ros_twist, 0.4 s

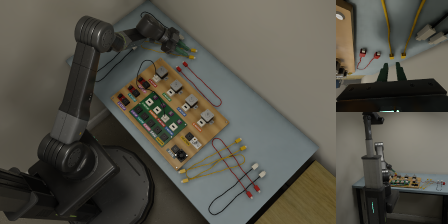R 750 80 50, 41 -62 -67, 84 55 0, 21. Base. Camera 230 -498 1237, 20 32 -93, 74 -67 -7

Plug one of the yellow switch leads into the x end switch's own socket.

twist: {linear: {x: 0.025, y: -0.036, z: -0.057}, angular: {x: 0.02, y: 0.00, z: 0.02}}
gripper: {position: 0.028}
cmd_vel: {linear: {x: 0.000, y: 0.000}, angular: {z: 0.000}}
